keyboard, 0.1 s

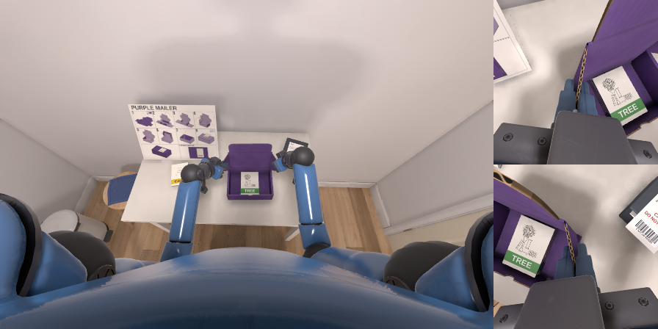R 134 737 432, -25 88 40, 84 -1 55, 7. L -104 740 430, 39 71 59, 84 0 -55, 7. Base. Camera 1699, 0 86 50, 100 0 0

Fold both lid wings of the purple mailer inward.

R> a2 s2 e4 x1 L> d3 s1 q4 x1
